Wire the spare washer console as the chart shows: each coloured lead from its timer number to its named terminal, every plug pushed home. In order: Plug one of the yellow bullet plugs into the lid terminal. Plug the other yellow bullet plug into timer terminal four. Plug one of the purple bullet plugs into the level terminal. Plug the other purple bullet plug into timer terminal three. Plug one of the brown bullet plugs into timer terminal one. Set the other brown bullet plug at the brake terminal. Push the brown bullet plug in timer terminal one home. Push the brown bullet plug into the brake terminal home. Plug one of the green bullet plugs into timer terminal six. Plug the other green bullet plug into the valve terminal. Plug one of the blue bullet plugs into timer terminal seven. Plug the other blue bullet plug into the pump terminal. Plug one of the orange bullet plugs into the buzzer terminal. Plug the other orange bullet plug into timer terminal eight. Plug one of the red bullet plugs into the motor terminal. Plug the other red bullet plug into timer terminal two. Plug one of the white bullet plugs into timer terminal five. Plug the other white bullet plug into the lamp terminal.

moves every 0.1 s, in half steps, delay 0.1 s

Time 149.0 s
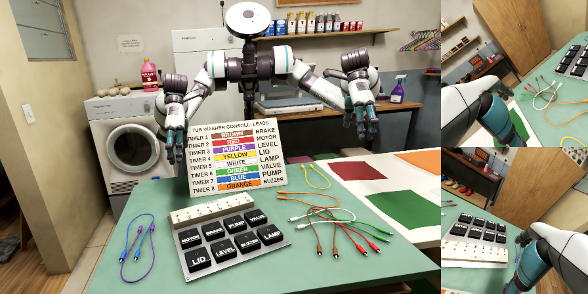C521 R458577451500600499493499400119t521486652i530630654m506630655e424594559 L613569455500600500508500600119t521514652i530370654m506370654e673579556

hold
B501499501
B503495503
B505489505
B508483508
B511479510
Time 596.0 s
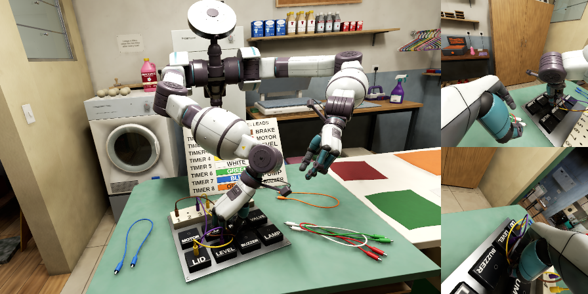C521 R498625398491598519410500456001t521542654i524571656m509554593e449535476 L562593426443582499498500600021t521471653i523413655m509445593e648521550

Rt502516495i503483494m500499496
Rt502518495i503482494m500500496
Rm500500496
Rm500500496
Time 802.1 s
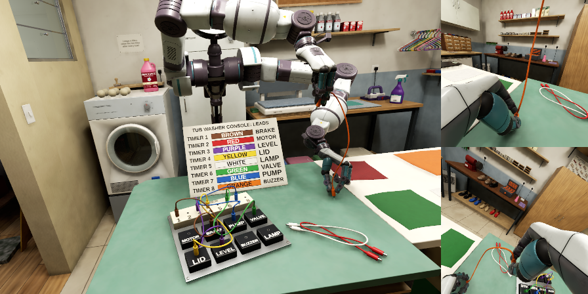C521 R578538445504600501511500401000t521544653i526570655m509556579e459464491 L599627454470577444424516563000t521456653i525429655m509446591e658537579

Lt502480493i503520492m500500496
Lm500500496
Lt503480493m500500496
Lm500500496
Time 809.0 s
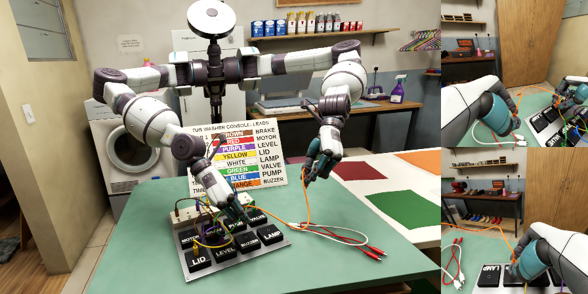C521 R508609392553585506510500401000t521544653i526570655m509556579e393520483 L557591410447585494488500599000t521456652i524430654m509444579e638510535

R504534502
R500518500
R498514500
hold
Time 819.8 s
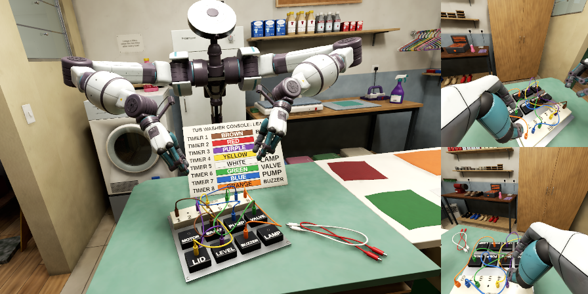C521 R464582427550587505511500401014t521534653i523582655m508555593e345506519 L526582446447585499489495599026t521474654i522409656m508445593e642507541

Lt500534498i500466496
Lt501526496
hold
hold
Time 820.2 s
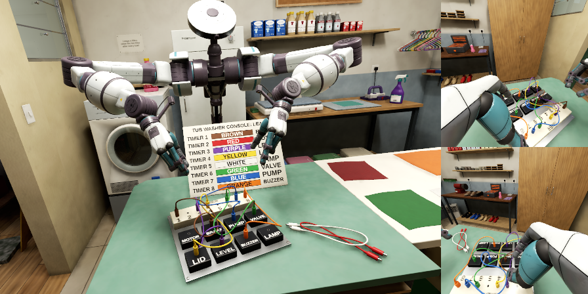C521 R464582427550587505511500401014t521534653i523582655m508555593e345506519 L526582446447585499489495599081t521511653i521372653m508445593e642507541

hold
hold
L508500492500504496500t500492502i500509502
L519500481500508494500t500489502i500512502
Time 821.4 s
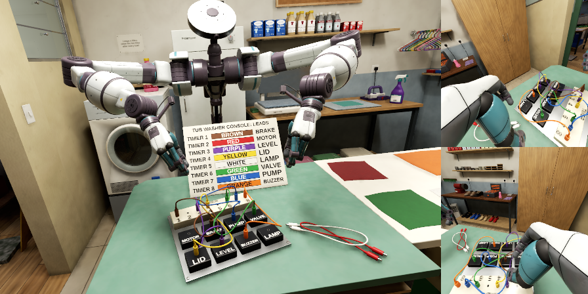C521 R464582427550587505511500401014t521534653i523582655m508555593e345506519 L549582425471595509519496598039t522484649i523404644m508445593e637500536

L566504435491528477500t501493487i501504494e481514473
L566504435491526479500t501494493i501504499e481518473
L565506437491526479500t500496498i500504500e480522471
R500500500 L565512437489528479500i500503500e479524473
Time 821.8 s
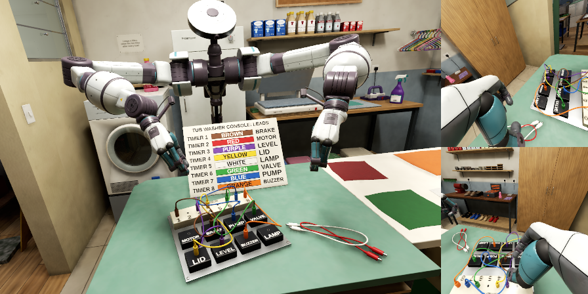C521 R464582427550587505511500401014t521534653i523582655m508555593e345506519 L564583411487599508538497592026t524474633i525411635m508445593e633504530

L565514437487528479500
L565520439487526481500
L565524441487526483500t500498500i500502500m500500499
L563532443487526483500t500499500i500500501m500500501
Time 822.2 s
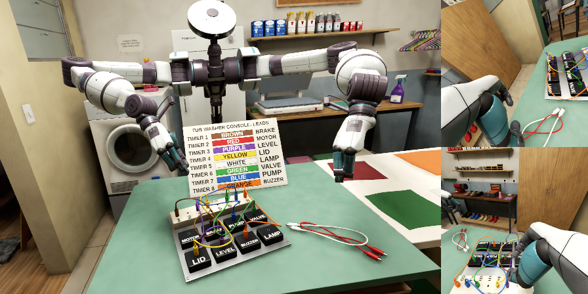C521 R464582427550587505511500401014t521534653i523582655m508555593e345506519 L579586397502600501557498582023t524473633i525413635m508445593e628511523

L561540443485524483500i500501500m500501500e472540470
L559546447485522485500t500499500i500499500m500500501e470542470
L555556453487520487500e467550472
L546566458487518487500e465556472
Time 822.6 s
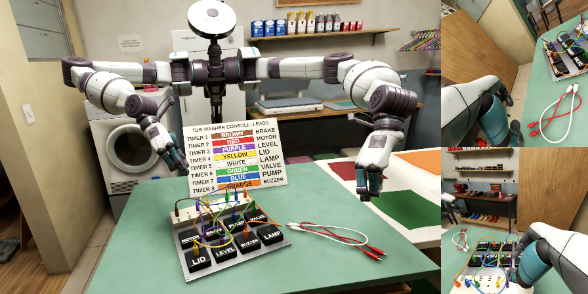C521 R464582427550587505511500401014t521534653i523582655m508555593e345506519 L592595385511599490571500571021t524471633i525413635m508446593e622521517

L534580470491514489500e465558476
L523586479492510494500e467558480
L513586489e473554487
L506578494496502498500e476546491
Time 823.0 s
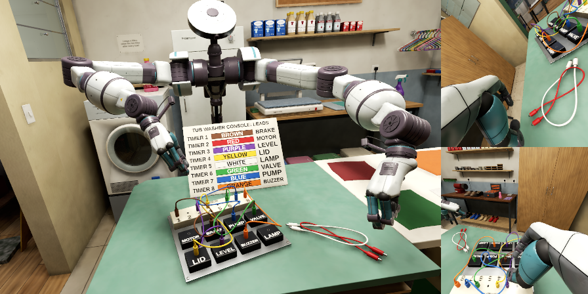C521 R464582427550587505510500401014t521534653i523582655m508555593e345506519 L599612378515597482577500564021t524471633i525413635m508446593e614533511

L502564498e480536493
L500550498e482528493
L500538500e488522495
L500528500
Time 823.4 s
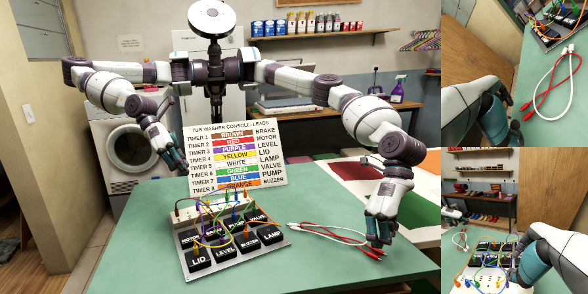C521 R464582427550587505511500401014t521534653i523582655m508555593e345506519 L600625378515597481578500563021t524471633i525413635m508446593e609542509

L500514500
L500510502
L500506500
hold
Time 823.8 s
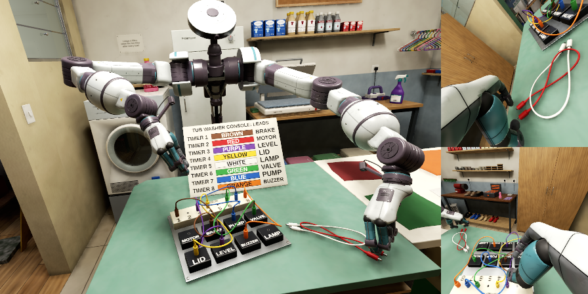C521 R464582427550587505511500401014t521534653i523582655m508555593e345506519 L600628378515597481577500563021t524471633i525413635m508446593e607545509

L498502500
hold
hold
hold
L506506494t500497500i500504500
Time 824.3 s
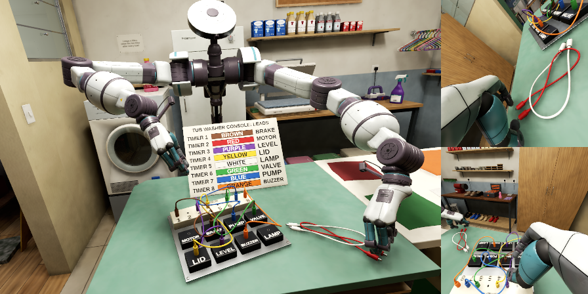C521 R464582427550587505511500401014t521534653i523582655m508555593e345506519 L599629377515597481577500563021t524471633i525413635m508446593e607545509

L513512491t500495500i500505500
L515516487i501505500
L515512487i500504500
L508508494i500502500
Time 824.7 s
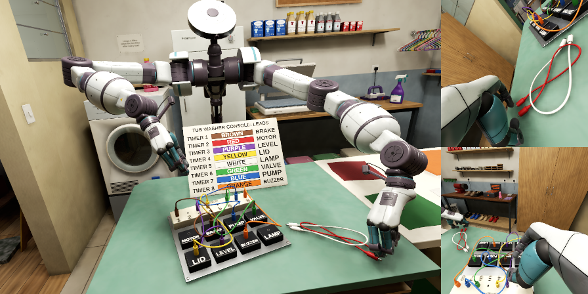C521 R464582427550587505511500401014t521534653i523582655m508555593e345506519 L602631376515597481578500563015t524467633i526417635m508446593e602547506

Lt500499500
L502500500t500501499i500502499m500500499
Lt501497498i501505498m500500497
Lt500501500i500501500m500500499
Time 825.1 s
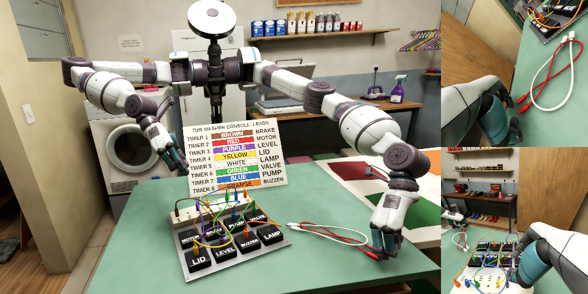C521 R464582427550587505511500401014t521534653i523582655m508555593e345506519 L603631375515597481577500563012t524466633i526420635m508446593e599548504

Lt500497500i500502500m500500499
Lt500500501i500497501m500500502
L500502500
L500508502
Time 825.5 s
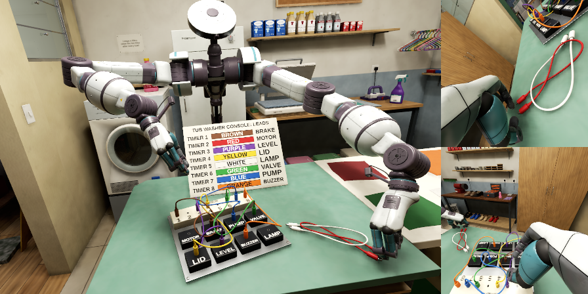C521 R464582427550587505511500401014t521534653i523582655m508555593e345506519 L603632375515597481577500563010t524464633i526422635m508446592e599548504

L500512502
L500512500
L500510498
L500510498
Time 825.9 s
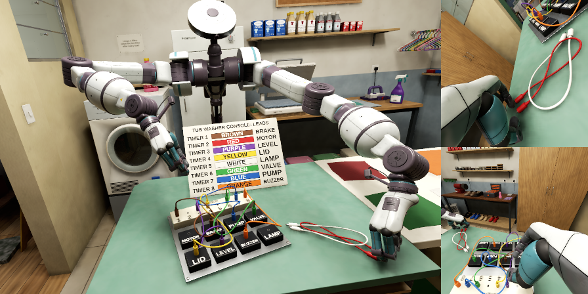C521 R464582427550587505511500401014t521534653i523582655m508555593e345506519 L603634375515597481577500563011t524464633i526419635m508446593e597550504

L498512500
L500512500
L500512500i499500500
L500512500
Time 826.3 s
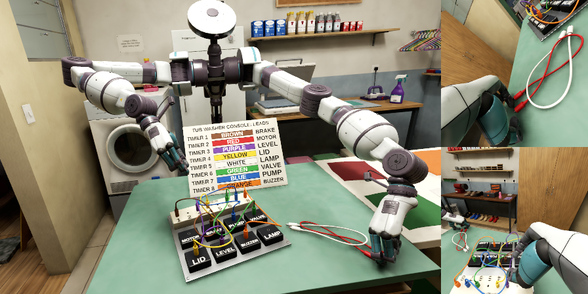C521 R464582427550587505511500401014t521534653i523582655m508555593e345506519 L603636375515597481577501563011t524464633i526420635m508446593e595551503

L500516502
L500502498500500500500
L502502500i499499502
Li499499502
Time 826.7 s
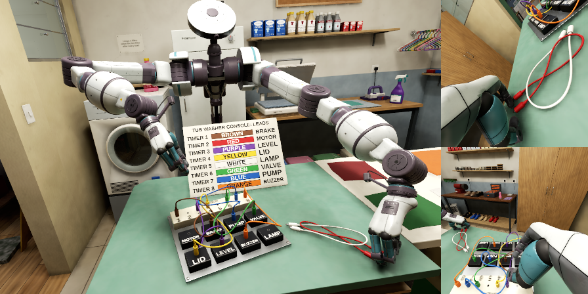C521 R464582427550587505511500401014t521534653i523582655m508555593e345506518 L602636375515597480577501563011t524464633i526420634m508446593e594551503

L502502500
Li499499502
hold
hold
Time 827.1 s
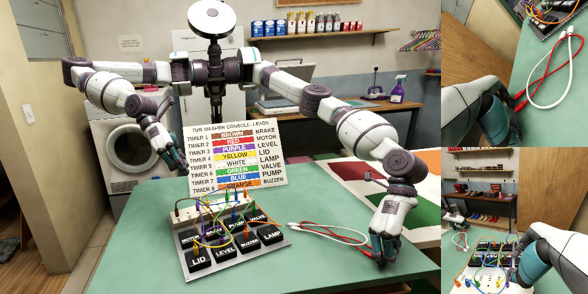C521 R464582427550587505511500401014t521534653i523582655m508555593e345506519 L603636375515597480577501563011t524464633i526420635m508446593e595551503

L496504506502500498500i499498501
L489504513
L487504519502500498500
L485504519
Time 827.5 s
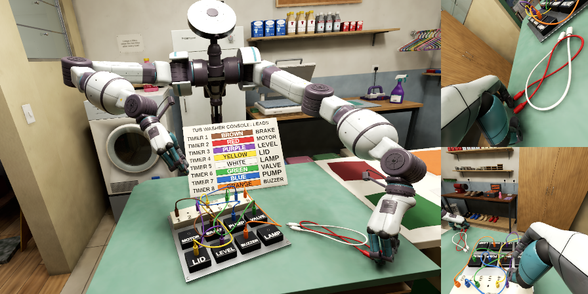C521 R464582427550587505511500401014t521534653i523582655m508555593e345506519 L601636376516597481577500563011t524464633i526420635m508446593e599550505

L485504519
L485504517
L489504511
hold
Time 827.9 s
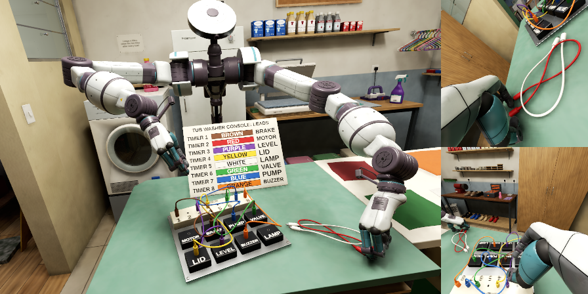C521 R464582427550587505511500401014t521534653i523582655m508555593e345506519 L598636380516597482577499564012t524464633i526419636m508446593e608548511

hold
hold
Lt500499500i500501500
Lt500496500i501505500
Lt500496500
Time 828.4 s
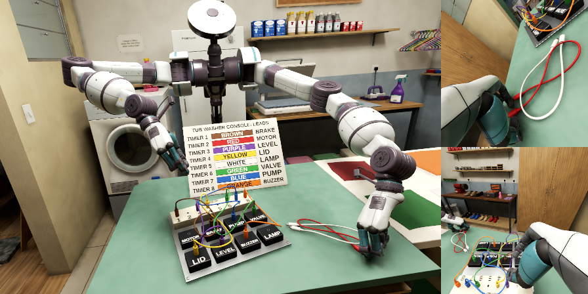C521 R464582427550587505511500401014t521534653i523582655m508555593e345506519 L598636381516597482577499563011t524464633i526420635m508446593e609549511

Li501505500
L502502500t500498500i501505500
Lt500498500i500505500
Lt500497500i500505500
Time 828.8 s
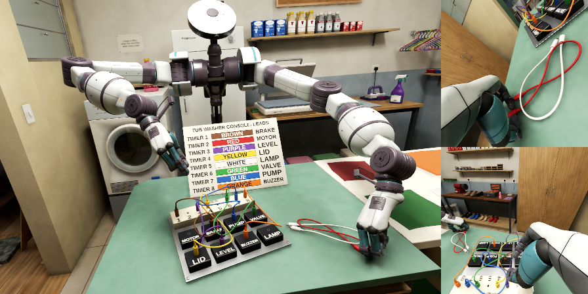C521 R464582427550587505511500401014t521534653i523582655m508555593e345506519 L598636381516597482577499563004t524460633i527426635m508446593e608549511

Lt500497500i500504500
Lt500496500i500500501
Lt500499499i500501499m500500499
Lt500498498i500503498m500500496
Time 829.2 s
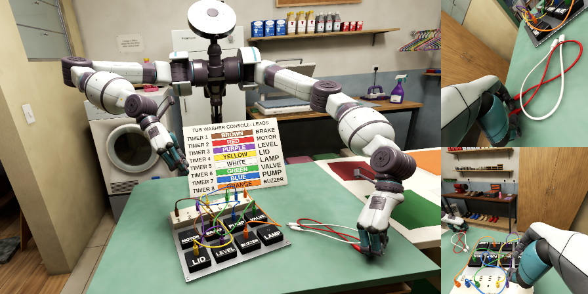C521 R464582427550587505511500401014t521534653i523582655m508555593e345506519 L598636381516597482577499563000t524458634i527429636m508446593e608549511

L500504500t500498498i501504498
Lt500496499i501504499m500500496
Lm500500496
Lm500500496
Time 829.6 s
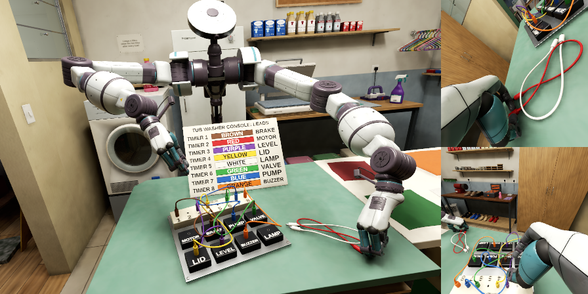C521 R464582427550587505511500401014t521534653i523582655m508555593e345506519 L598636381516597482577499563000t524457633i527430635m508445588e608549511

Li500504498m500500496
Lm500500496
hold
Lm500500496
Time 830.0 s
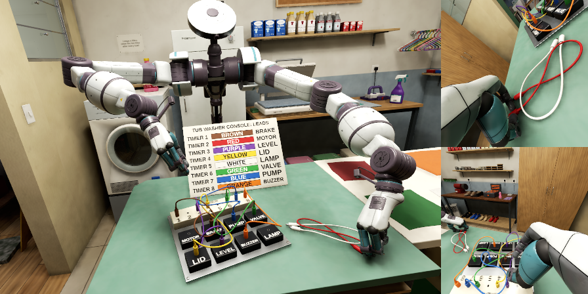C521 R464582427550587505511500401014t521534653i523582655m508555593e345506519 L598636381516597482577499563000t524457633i527429635m509445583e608549511

Li501505498
L500502500t501494498i501507497m500499497
L500498502500498500500
L498490502t501493497
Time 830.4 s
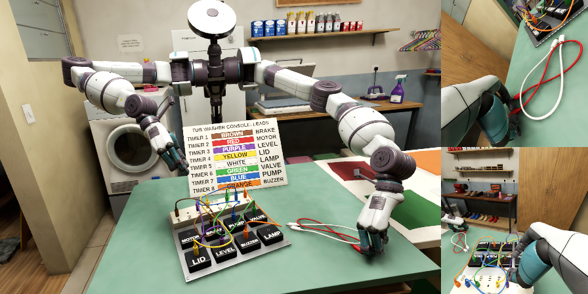C521 R464582427550587505511500401014t521534653i523582655m508555593e345506519 L598636381516597482577499564000t524457633i527430636m509444579e609548511

L496480504t500494498
L490464505500498500500t500497499i501505498
L487452509i501504498
L483428513500496500500m500500501e541444520
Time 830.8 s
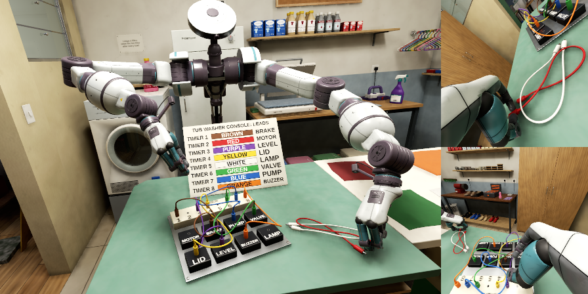C521 R464582427550587505511500401014t521534653i523582655m508555593e345506519 L596630382516597482576499565000t524457633i527430636m509444579e612545512

L481408517500494500500i501505497e545428524
L479392519500494500500t501496498e543424524
L479388519500494500500t501495498i501506497m500500499e535426522
L479390519500494500500t501494497i501507496e529430522
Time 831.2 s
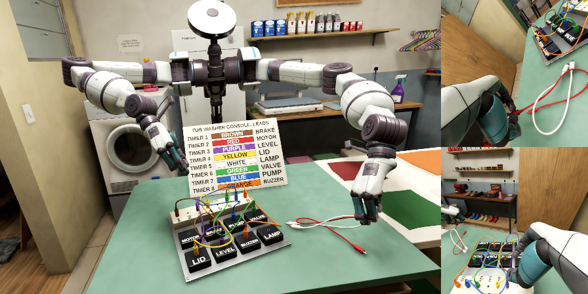C521 R464582427550587505511500401014t521534653i523582655m508555593e345506519 L592610386518597482573499568000t524457633i527430636m509444580e621531517

L479384515500494502500e523430521
L481386515500494502500t500493497e517432517
L481388515502494500500
L481386513502494500500
